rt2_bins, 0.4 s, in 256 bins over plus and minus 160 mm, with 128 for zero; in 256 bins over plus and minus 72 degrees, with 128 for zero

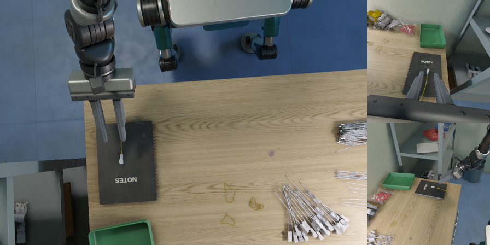R 578 -343 96, 71 -5 -70, -7 -100 -1, 30. Camera 637 -187 918, -8 1 -100, 12 99 0

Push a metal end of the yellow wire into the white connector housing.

0 125 128 130 128 128 128 194
